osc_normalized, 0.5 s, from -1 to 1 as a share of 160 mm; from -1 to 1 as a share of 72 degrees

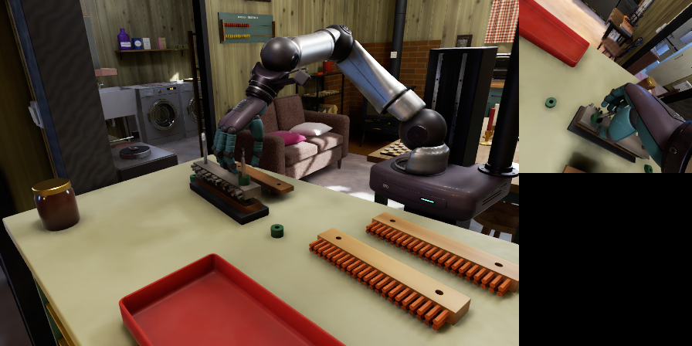R 569 -100 1070, 0 0 -100, 100 0 0, 37, tips 15 21 124, 21 73 126, 4 73 125, -12 73 122, -28 75 109. Base. Camera 916 449 1294, -54 -77 -35, -81 59 -4

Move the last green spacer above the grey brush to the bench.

[0.000, 0.002, -0.107, 0.000, 0.000, 0.000, 0.23, 0.000, 0.000, 0.000, 0.000, 0.000, 0.000, 0.000, 0.000, 0.000, 0.000, 0.000, 0.000, 0.000, 0.000, 0.000, 0.000, 0.000, 0.000]
